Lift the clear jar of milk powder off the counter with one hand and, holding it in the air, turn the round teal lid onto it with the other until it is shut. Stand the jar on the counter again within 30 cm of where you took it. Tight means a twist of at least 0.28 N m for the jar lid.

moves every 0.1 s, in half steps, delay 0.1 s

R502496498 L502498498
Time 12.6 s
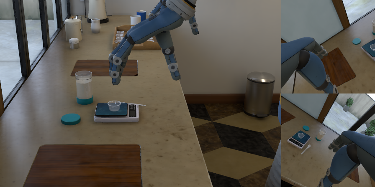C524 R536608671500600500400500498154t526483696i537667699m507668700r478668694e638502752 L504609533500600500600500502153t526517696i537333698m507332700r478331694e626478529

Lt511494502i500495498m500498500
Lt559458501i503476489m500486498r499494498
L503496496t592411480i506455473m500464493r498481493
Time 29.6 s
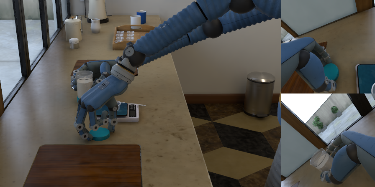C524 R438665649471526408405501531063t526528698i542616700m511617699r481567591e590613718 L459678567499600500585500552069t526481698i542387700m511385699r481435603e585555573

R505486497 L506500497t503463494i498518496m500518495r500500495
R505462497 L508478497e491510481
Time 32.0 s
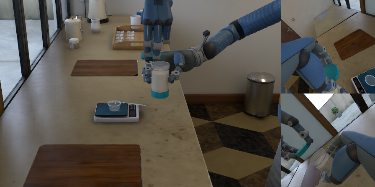C524 R520643615469526409405500532063t527528698i542616700m511617699r481569590e630627756 L510612601498600499491501600068t526480698i542387700m511386699r481431590e598519574

R518498488500496500500 L569528542503482496500
L551534527
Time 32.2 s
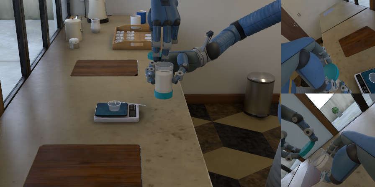C524 R522643614469526409405500532063t528528698i542616700m511617699r481569590e631628757 L516613604497600499484501599068t526480698i542387700m511386699r481431590e599520577

L534536515503496494500
R503498496 L520526505e483540508
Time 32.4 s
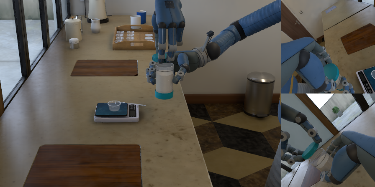C524 R523643613470526408405500531063t528528698i542616700m511617699r481569590e631628756 L521617608498600499481500598068t526480698i542387700m511386699r481431590e600519578

Le483538506
hold
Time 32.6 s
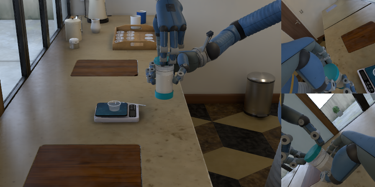C524 R523643613470526408405500531063t528528698i542616700m511617699r481569590e631628757 L522619609499600499480501598068t526480698i542387700m511386699r481431590e600520579

L504496499
hold
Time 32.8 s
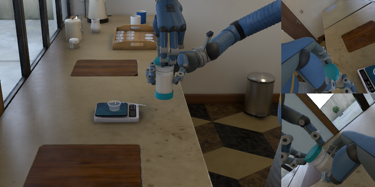C524 R523643613471526408405501531063t528528698i542616700m511617699r481569590e631628757 L522619609500600499480501598068t526480698i542387700m511386699r481431590e599521578

hold
hold
Rt502535493
